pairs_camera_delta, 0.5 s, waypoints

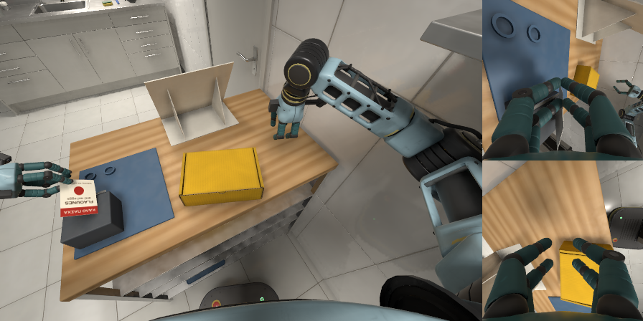R 119 -95 557, -2 41 91, 10 91 -40, 29, tips 19 -23 131, 19 23 131, -19 23 131, -19 -23 131. L -492 50 517, 67 1 74, 53 -71 -46, 0, tips 19 4 131, 19 -9 131, -19 -6 131, -19 7 131. Base. Head -6 52. Camera 1481, 0 -61 -79

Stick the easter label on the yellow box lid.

R: position x=-15 y=+5 z=-22 rotation rx=+0.0 ry=-0.1 rz=+0.0 grip=+1 thumb thumb_x=+0 thumb_y=+0 thumb_z=+0 index index_x=+0 index_y=+1 index_z=+0 middle middle_x=+0 middle_y=+0 middle_z=+0 ring ring_x=+0 ring_y=+0 ring_z=+0 | L: position x=+70 y=-52 z=-2 rotation rx=+9.8 ry=-29.0 rz=-25.6 thumb thumb_x=+0 thumb_y=-2 thumb_z=-1 index index_x=+0 index_y=+3 index_z=-1 middle middle_x=+0 middle_y=+5 middle_z=-2 ring ring_x=+0 ring_y=-6 ring_z=-2 | base forward=+0 left=+0 turn_left=-0.1
